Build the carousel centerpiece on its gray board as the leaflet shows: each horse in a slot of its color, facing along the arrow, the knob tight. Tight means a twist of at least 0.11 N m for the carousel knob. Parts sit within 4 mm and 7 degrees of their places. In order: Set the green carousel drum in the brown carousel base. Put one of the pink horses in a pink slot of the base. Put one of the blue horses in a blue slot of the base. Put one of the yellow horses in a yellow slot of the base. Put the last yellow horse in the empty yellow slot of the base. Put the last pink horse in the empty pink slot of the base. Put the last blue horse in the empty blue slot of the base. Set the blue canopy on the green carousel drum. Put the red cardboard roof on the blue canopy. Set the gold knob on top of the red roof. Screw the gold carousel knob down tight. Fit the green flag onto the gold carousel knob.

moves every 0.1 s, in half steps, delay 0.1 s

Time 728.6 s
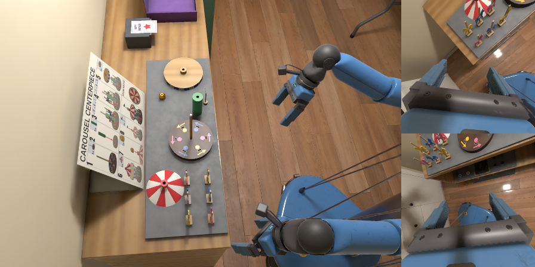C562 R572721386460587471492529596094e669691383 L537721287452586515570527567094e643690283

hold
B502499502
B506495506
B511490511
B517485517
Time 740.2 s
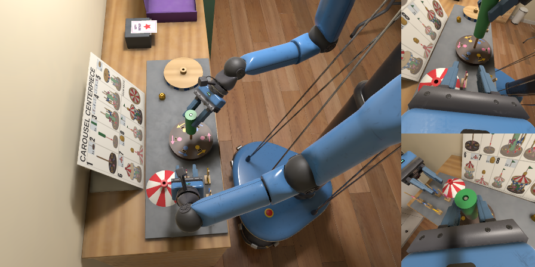C562 R496733382437558448437500577039e607690442 L494742345493556583600500508044e570684319

R501568502
R501546502
R500526500
R500514500500500500517
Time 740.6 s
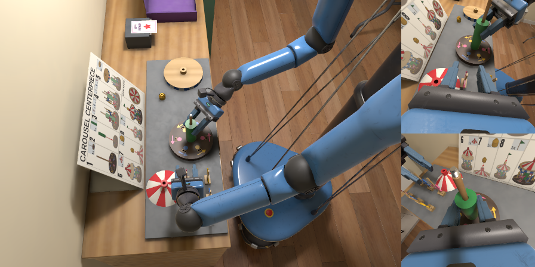C562 R496746382437558448437500577039e604690441 L494742345493556583600500508044e570684319

hold
hold
hold
hold
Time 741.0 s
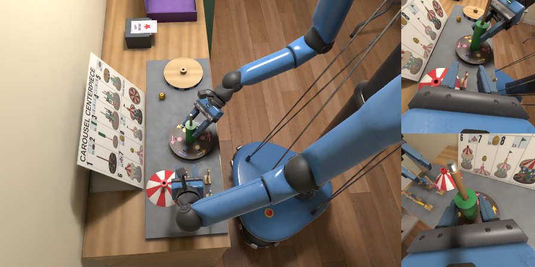C562 R496747382437557448437500577054e604690441 L494742345493556583600500508044e570684319

hold
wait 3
L501510502500502500500
L501520502500502500472
L501526502500502500500
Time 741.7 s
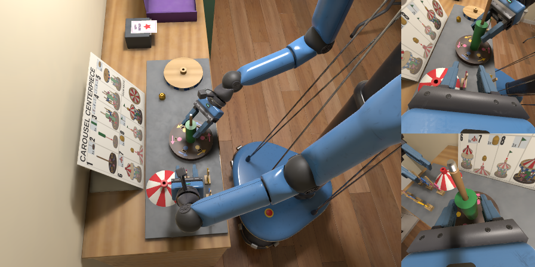C562 R496747382437558448437500577056e604690441 L494743345494556583600500507044e570684319

L502528499
L500522500
L500514500
hold
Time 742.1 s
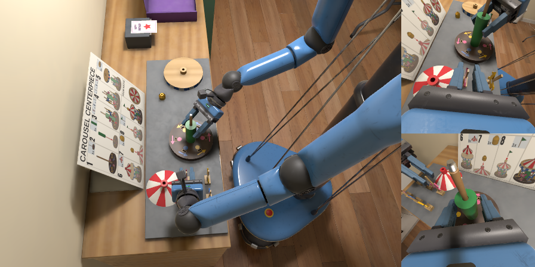C562 R496747382437558448437500577056e604690441 L494749345495556583600500507017e567682318

hold
L500500500500500500484
hold
hold
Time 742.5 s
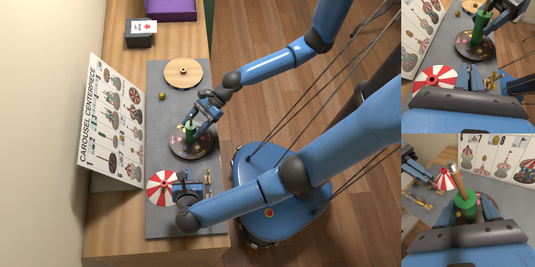C562 R496747382437558448437500577056e604690441 L494750345495556583600500506004e566682318

hold
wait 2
R509492506 L500490500
R518484514 L500476500
R534470530500502500500 L504460505
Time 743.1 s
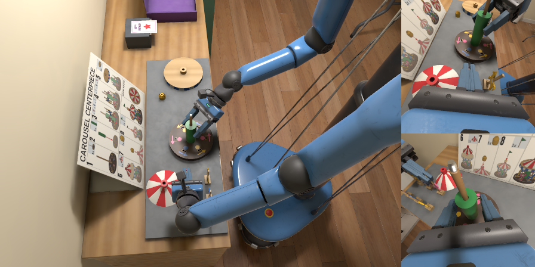C562 R496747383437558448437500577056e605690441 L494749345495556583600500507003e567682318

R546456546501506502500 L508448514
R552446569501514502500 L516446535
R547442589498522501500 L526454560
R530448607498530501500 L534470581
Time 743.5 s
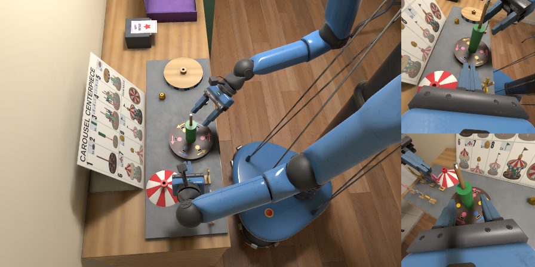C562 R505738393434558452441500581056e619687445 L495739348495556582600500507003e573685321

R508460620500536500500 L538486594
R482476626502538499500 L539500598
R461490624500540500500 L537508596
R446502623500540500500 L536514595
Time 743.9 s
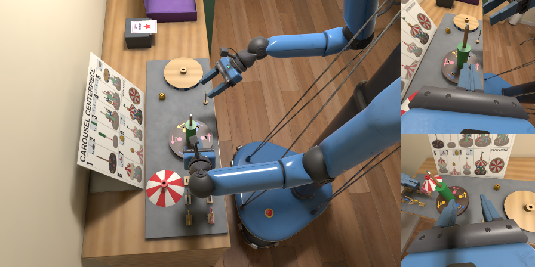C562 R509729418424558469463500593056e632682437 L504735368495556582600500506003e585689328

R437512622502540499500 L533520587501498502500
R436524620502540499500 L524524561
R438536616500540500500 L513524532
R443552603501534502500 L505522514
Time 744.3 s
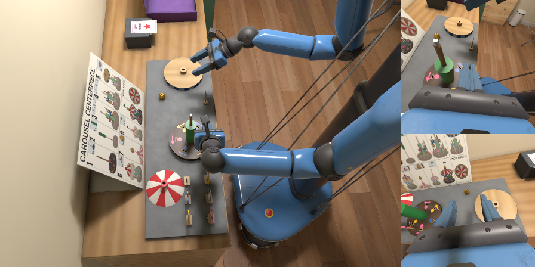C562 R496731445419558493491501600056e621686430 L511739386494556583600500507003e593690330

R452568587503528500500 L502518503
R469576559502518499500 L499510498
R483574532502510499500 L499506498
R493558515
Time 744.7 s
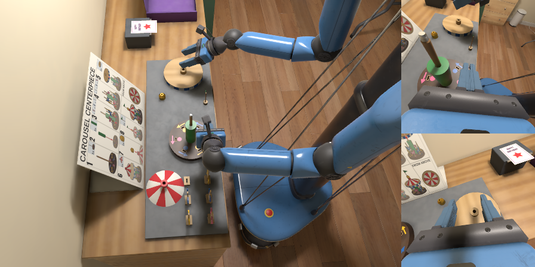C562 R487745463419558509511500599056e607690432 L512743388494556583600500507003e593690330

R499538506500502500500
R501520502
R500508500 L500500500
hold
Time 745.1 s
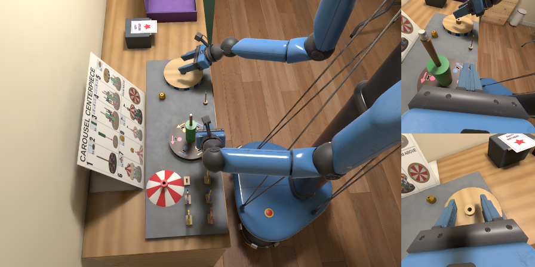C562 R486754465419558511514500599056e603690433 L512743388494556583600500507003e592690330

L500500500
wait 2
L500500500
L500502500
L499504498
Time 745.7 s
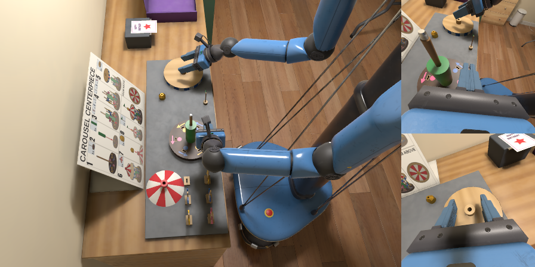C562 R486754465419558511514500599056e603690433 L512743388494556583600500507003e592690330

L499506498
L500506500
L500506500
L500506500
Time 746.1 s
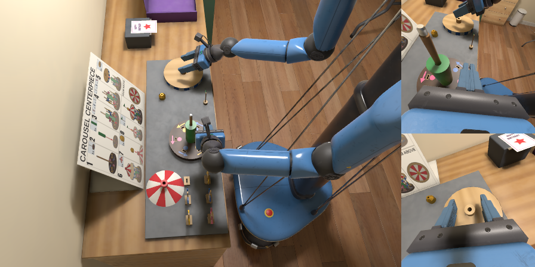C562 R486754465419558511514500599056e603690433 L512745388494556583600500507003e592690330

L498506501
L500508500
L500512500
L500510500
